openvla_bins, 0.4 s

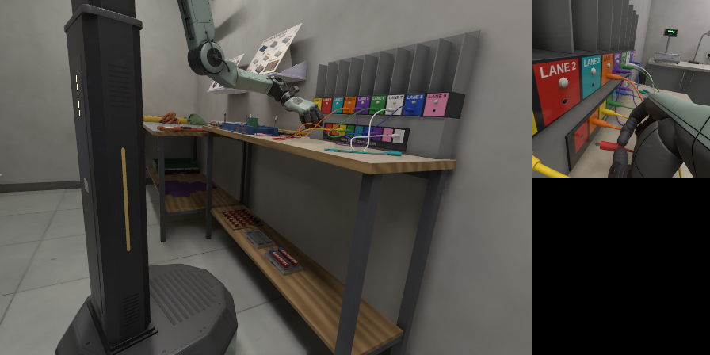R 212 -206 1098, 45 83 33, 49 8 -87, 0, tips 23 42 129, 26 65 131, 8 54 76, -14 51 67. Base. Camera 934, 7 -97 -23

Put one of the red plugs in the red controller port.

128 129 129 128 128 128 1 127 126 130 127 130 130 128 128 128 128 128 128 128 128 128
